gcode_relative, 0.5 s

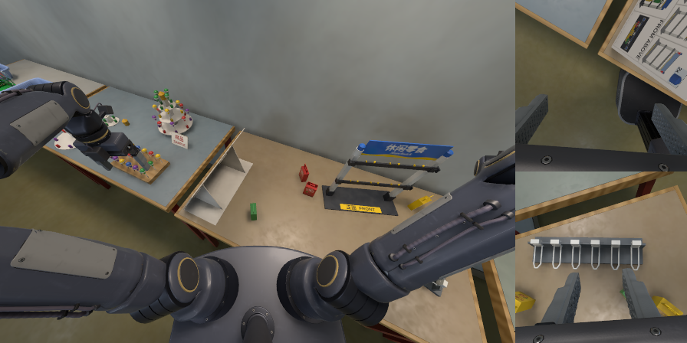R 216 -677 305, -32 -40 -86, -79 62 1, 44. L 370 411 402, 0 0 -100, 0 -100 0, 110. Base. Head 0 54. Camera 44 0 831, 58 0 -81, 0 -100 0

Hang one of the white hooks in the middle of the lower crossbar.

T1 G91 G1 X-16.6 Y-32.5 Z-119.0 A-0.7 B0.1 C-3.7 S43.7
